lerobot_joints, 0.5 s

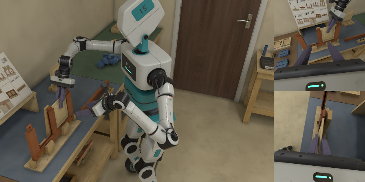R joints 93 29 -86 93 -95 69 19, 563 -31 223, 32 33 -89, 72 -69 0, 12. L joints 36 57 -1 117 -82 80 -15, 480 222 352, 49 -69 -53, -82 -58 0, 66. Torso joints 380. Base. Camera 716 1294 1194, -36 -74 -56, -91 42 2
{"right_j1.pos": 93.4, "right_j2.pos": 29.4, "right_j3.pos": -85.9, "right_j4.pos": 92.7, "right_j5.pos": -95.5, "right_j6.pos": 69.2, "right_j7.pos": 18.6, "right_grip.pos": 9, "left_j1.pos": 36.1, "left_j2.pos": 57.5, "left_j3.pos": -1.2, "left_j4.pos": 116.7, "left_j5.pos": -82.4, "left_j6.pos": 79.8, "left_j7.pos": -15.3, "left_grip.pos": 52, "t1.pos": 379.6, "forward.pos": 0.0, "left.pos": 0.0, "turn_left.pos": 0.0}

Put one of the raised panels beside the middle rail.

{"right_j1.pos": 92.7, "right_j2.pos": 29.4, "right_j3.pos": -86.3, "right_j4.pos": 92.9, "right_j5.pos": -96.2, "right_j6.pos": 68.6, "right_j7.pos": 19.0, "right_grip.pos": 26, "left_j1.pos": 36.1, "left_j2.pos": 57.5, "left_j3.pos": -1.2, "left_j4.pos": 116.7, "left_j5.pos": -82.4, "left_j6.pos": 79.8, "left_j7.pos": -15.3, "left_grip.pos": 52, "t1.pos": 379.6, "forward.pos": 0.0, "left.pos": 0.0, "turn_left.pos": 0.0}
